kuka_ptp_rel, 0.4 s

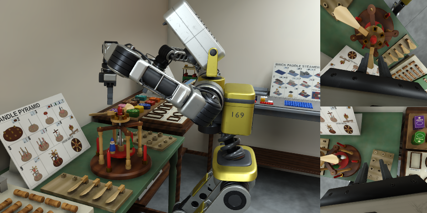R joints 130 74 -102 137 -86 83 55, 366 -240 284, 47 7 -88, 15 -99 0, 33. L joints 124 18 -105 87 -61 88 84, 441 47 299, 4 1 -100, -33 94 0, 27. Torso joints 354. Base. Camera -2 1178 642, 19 -94 -29, -98 -21 2

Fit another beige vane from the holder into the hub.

R: PTP_REL {A1 0.02, A2 0.04, A3 0.01, A4 0.05, A5 0.01, A6 0.01, A7 0.02}
L: PTP_REL {A1 -2.45, A2 5.96, A3 0.86, A4 6.47, A5 -3.15, A6 -1.44, A7 -12.51}
